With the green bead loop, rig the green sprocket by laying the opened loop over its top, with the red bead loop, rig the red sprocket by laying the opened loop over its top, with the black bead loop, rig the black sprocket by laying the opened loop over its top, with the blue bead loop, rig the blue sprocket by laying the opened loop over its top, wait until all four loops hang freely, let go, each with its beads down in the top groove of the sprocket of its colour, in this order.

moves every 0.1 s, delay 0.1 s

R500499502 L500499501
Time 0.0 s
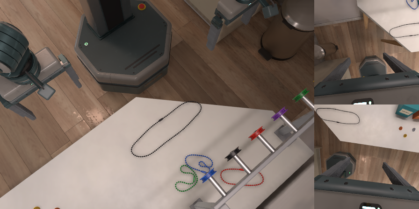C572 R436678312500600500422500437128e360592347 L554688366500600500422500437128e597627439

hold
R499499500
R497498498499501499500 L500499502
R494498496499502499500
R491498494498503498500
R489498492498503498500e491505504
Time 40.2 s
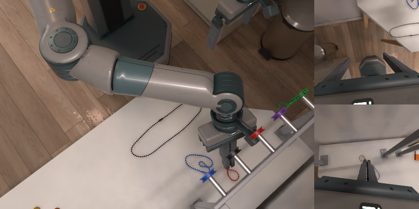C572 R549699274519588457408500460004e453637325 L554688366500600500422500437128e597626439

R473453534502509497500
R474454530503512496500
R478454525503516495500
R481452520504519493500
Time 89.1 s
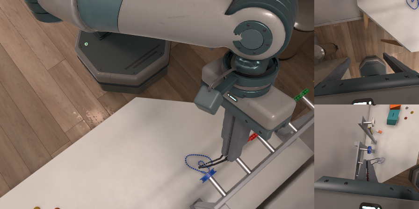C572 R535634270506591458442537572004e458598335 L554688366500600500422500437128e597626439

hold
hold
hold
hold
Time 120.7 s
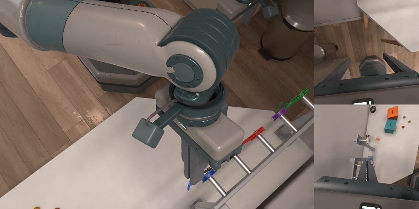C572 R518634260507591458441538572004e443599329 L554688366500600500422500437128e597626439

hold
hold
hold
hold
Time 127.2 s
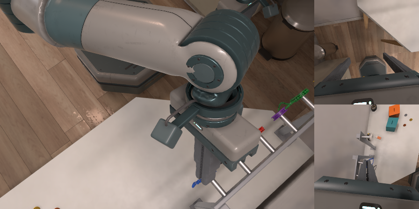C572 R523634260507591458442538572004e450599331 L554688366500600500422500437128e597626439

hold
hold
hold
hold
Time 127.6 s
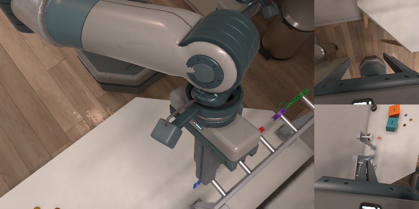C572 R523634260507591458442538572004e450599331 L554688366500600500422500437128e597626439

hold
hold
hold
hold
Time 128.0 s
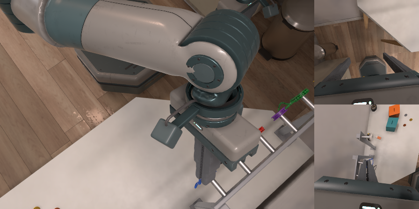C572 R523634260507591458442538572004e450599331 L554688366500600500422500437128e597626439

hold
hold
hold
hold
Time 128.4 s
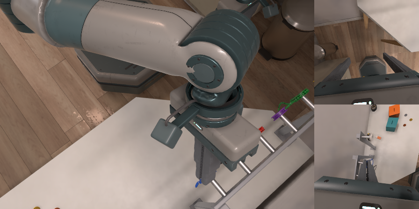C572 R523634260507591458442538572004e450599331 L554688366500600500422500437128e597626439

hold
hold
R499499502500500500514
hold
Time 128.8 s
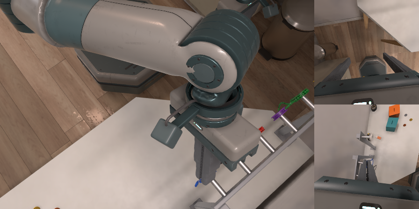C572 R523634260507591458442538572004e450599331 L554688366500600500422500437128e597626439

hold
hold
hold
hold
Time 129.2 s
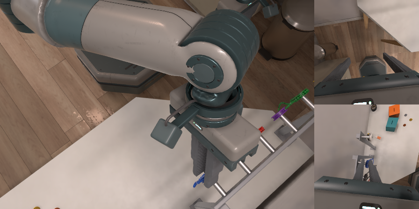C572 R523634260506591458442538572018e450599331 L554688366500600500422500437128e597626439

hold
hold
hold
hold
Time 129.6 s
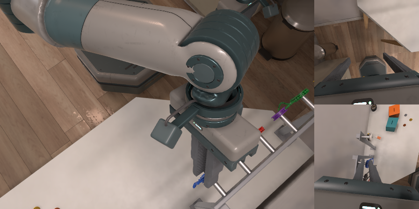C572 R523634260506591458442538572018e450599331 L554688366500600500422500437128e597626439

hold
hold
hold
hold
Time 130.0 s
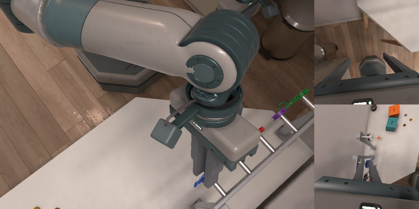C572 R523634260506591458442538572018e449599331 L554688366500600500422500437128e597626439

hold
R496497506500500499522
R492496511
R483493521
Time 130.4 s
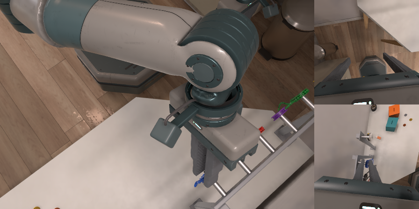C572 R523634260507591458442538572018e449599331 L554688366500600500422500437128e597626439

R475490531
R467488542
R462487549
R461488550
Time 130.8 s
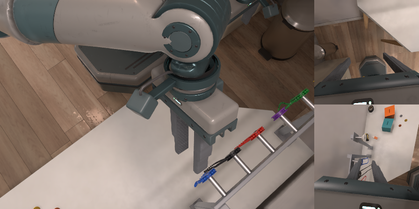C572 R515631269507590458443539572040e437598328 L554688366500600500422500437128e597626439

R464489546501500501500
R472492537
R480494527
R488496517
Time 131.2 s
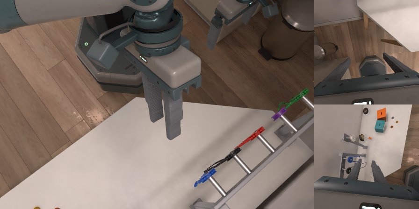C572 R505628282507590457442539572040e422597327 L554688366500600500422500437128e597626439

hold
hold
hold
hold
hold
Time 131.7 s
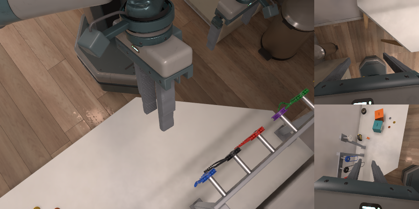C572 R502628285507591458442538572040e419596327 L554688366500600500422500437128e597626439

hold
hold
R501499502
hold
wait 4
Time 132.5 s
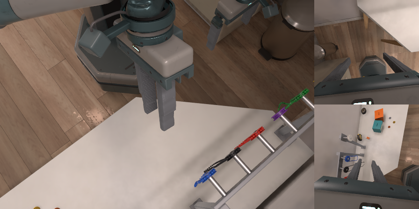C572 R503628285507591458442538572040e419596327 L554688366500600500422500437128e597626439

hold
hold
hold
hold
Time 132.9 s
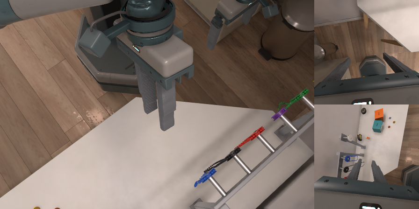C572 R503628285507591458442538572040e419596327 L554688366500600500422500437128e597626439

hold
hold
hold
hold
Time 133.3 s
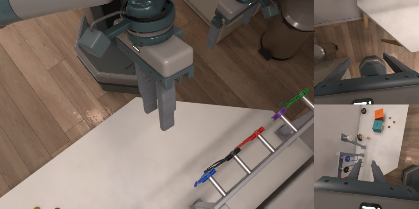C572 R503628285507591458442538572040e419596327 L554688366500600500422500437128e597626439

hold
hold
hold
hold
